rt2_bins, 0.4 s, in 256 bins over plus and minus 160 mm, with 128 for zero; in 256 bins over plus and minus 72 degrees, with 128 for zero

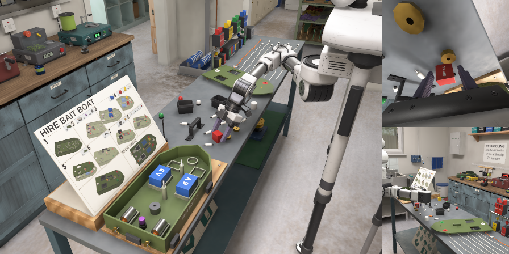R 567 149 23, 26 42 -87, -85 52 0, 58. Base. Camera 149 1178 790, 39 -74 -55, -89 -46 -2

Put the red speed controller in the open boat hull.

0 128 128 128 128 128 128 255 128 128 128
